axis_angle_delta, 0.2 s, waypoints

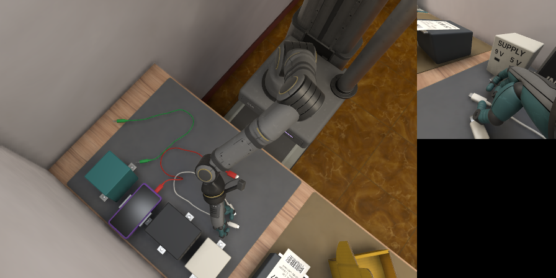R 529 151 11, -18 50 -85, 94 34 0, 13, tips 14 21 90, 14 57 91, 5 37 62. Base. Camera 649 143 1158, -24 -18 -96, -64 77 1

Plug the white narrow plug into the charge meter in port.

position: -0.2 0.5 -1.0; rotation: 0.29 -0.41 -0.86 0.2; gripper: 0.9; thumb: 0.1 0.5 0.0; index: 0.1 -0.4 0.0; middle: 0.0 0.0 0.0
base: 0.0 0.0 0.0
